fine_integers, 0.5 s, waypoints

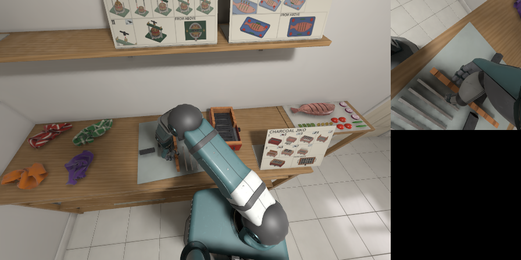R 381 355 104, 19 -57 -80, -25 76 -60, 39, tips 15 20 124, 21 74 125, 4 74 125. Base. Head 7 55. Camera 11 182 953, 57 7 -82, 12 -99 0
38071,35520,10413,-4608,28511,-9576,3894,1525,1991,12386,2126,7369,12513,437,7401,12519,0,0,0,1202,9608

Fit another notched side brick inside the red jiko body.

38208,35555,5652,-4572,28515,-9580,3891,1529,2002,12388,2130,7423,12517,441,7480,12554,-2,0,-2,1200,9608
